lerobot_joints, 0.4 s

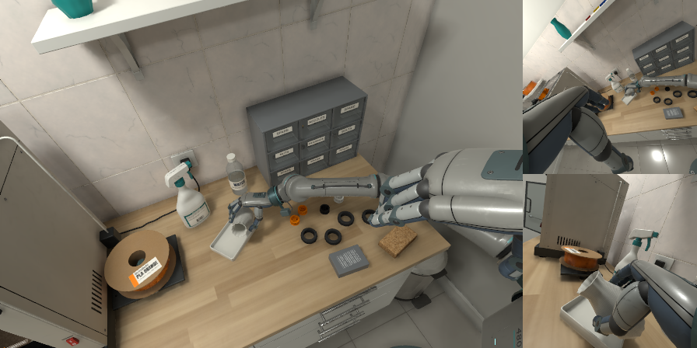R joints 92 27 84 50 -50 -27 2, 804 -83 100, 28 51 -81, 89 18 42, 56, tips 15 10 123, 21 78 123, 4 83 123, -13 84 120, -28 81 107. L joints 163 11 85 38 5 -153 88, 360 67 596, 0 0 -100, -97 24 0, 93, tips 15 10 122, 21 -103 119, 4 -105 123, -13 -106 119, -28 -102 98. Torso joints 664. Camera 422 270 861, 41 -55 -73, -86 -49 -12
{"right_j1.pos": 91.7, "right_j2.pos": 27.5, "right_j3.pos": 83.9, "right_j4.pos": 50.3, "right_j5.pos": -50.4, "right_j6.pos": -26.5, "right_j7.pos": 1.9, "right_grip.pos": 60, "right_thumb_x.pos": 15.3, "right_thumb_y.pos": 9.9, "right_thumb_z.pos": 122.7, "right_index_x.pos": 20.7, "right_index_y.pos": 78.3, "right_index_z.pos": 122.9, "right_middle_x.pos": 3.7, "right_middle_y.pos": 83.4, "right_middle_z.pos": 123.1, "right_ring_x.pos": -12.7, "right_ring_y.pos": 84.3, "right_ring_z.pos": 119.9, "right_little_x.pos": -27.8, "right_little_y.pos": 80.8, "right_little_z.pos": 106.6, "left_j1.pos": 163.4, "left_j2.pos": 10.7, "left_j3.pos": 84.8, "left_j4.pos": 37.9, "left_j5.pos": 4.9, "left_j6.pos": -153.4, "left_j7.pos": 88.5, "left_grip.pos": 100, "left_thumb_x.pos": 15.0, "left_thumb_y.pos": 9.7, "left_thumb_z.pos": 122.0, "left_index_x.pos": 21.3, "left_index_y.pos": -103.4, "left_index_z.pos": 119.1, "left_middle_x.pos": 4.0, "left_middle_y.pos": -104.9, "left_middle_z.pos": 122.9, "left_ring_x.pos": -12.5, "left_ring_y.pos": -105.6, "left_ring_z.pos": 119.4, "left_little_x.pos": -28.3, "left_little_y.pos": -101.5, "left_little_z.pos": 98.4, "t1.pos": 664.2}

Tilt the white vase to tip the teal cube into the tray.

{"right_j1.pos": 93.1, "right_j2.pos": 19.9, "right_j3.pos": 76.9, "right_j4.pos": 39.1, "right_j5.pos": -58.4, "right_j6.pos": -22.8, "right_j7.pos": -2.9, "right_grip.pos": 44, "right_thumb_x.pos": 12.6, "right_thumb_y.pos": 26.9, "right_thumb_z.pos": 119.7, "right_index_x.pos": 21.1, "right_index_y.pos": 70.5, "right_index_z.pos": 122.2, "right_middle_x.pos": 4.1, "right_middle_y.pos": 75.7, "right_middle_z.pos": 122.2, "right_ring_x.pos": -12.4, "right_ring_y.pos": 81.6, "right_ring_z.pos": 119.8, "right_little_x.pos": -27.7, "right_little_y.pos": 79.2, "right_little_z.pos": 107.2, "left_j1.pos": 163.4, "left_j2.pos": 10.7, "left_j3.pos": 84.7, "left_j4.pos": 38.0, "left_j5.pos": 5.0, "left_j6.pos": -153.4, "left_j7.pos": 88.5, "left_grip.pos": 100, "left_thumb_x.pos": 15.0, "left_thumb_y.pos": 9.7, "left_thumb_z.pos": 122.0, "left_index_x.pos": 21.3, "left_index_y.pos": -103.4, "left_index_z.pos": 119.1, "left_middle_x.pos": 4.0, "left_middle_y.pos": -104.9, "left_middle_z.pos": 122.9, "left_ring_x.pos": -12.5, "left_ring_y.pos": -105.6, "left_ring_z.pos": 119.4, "left_little_x.pos": -28.3, "left_little_y.pos": -101.5, "left_little_z.pos": 98.4, "t1.pos": 664.2}
